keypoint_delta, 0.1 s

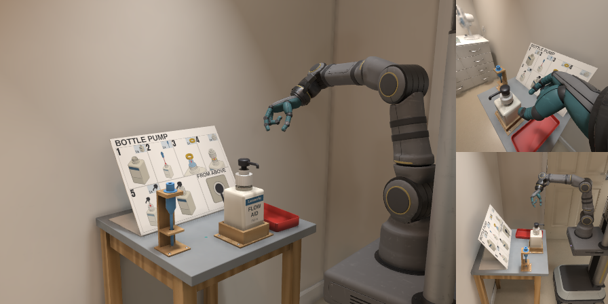R 138 163 1162, -21 79 -58, -92 4 40, 21, tips 13 16 104, 14 63 105, 5 36 62. Base. Camera 1263, 0 20 98, 100 0 0

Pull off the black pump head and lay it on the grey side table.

R475542492502469467491465461t499494500i499506500m500500501 B500500500
